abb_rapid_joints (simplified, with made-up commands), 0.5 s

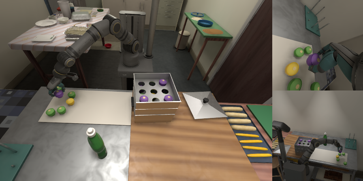R joints 33 37 -10 78 -11 30 9, 492 -393 1009, -12 -13 -98, 72 -69 0, 27, tips 13 12 105, 12 66 105, 5 37 55. Torso joints 580. Base. Camera 959 38 1554, -69 2 -73, -2 100 4
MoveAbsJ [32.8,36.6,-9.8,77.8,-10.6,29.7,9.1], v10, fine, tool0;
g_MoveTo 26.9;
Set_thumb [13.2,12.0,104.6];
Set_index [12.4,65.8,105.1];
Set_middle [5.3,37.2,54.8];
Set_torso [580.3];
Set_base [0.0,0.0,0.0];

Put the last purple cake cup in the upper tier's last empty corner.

MoveAbsJ [8.4,16.2,-19.0,99.9,-29.0,37.5,40.6], v300, fine, tool0;
g_MoveTo 11.9;
Set_thumb [13.7,19.0,104.1];
Set_index [13.0,58.9,104.4];
Set_middle [5.3,37.6,54.0];
Set_base [0.0,0.1,0.0];
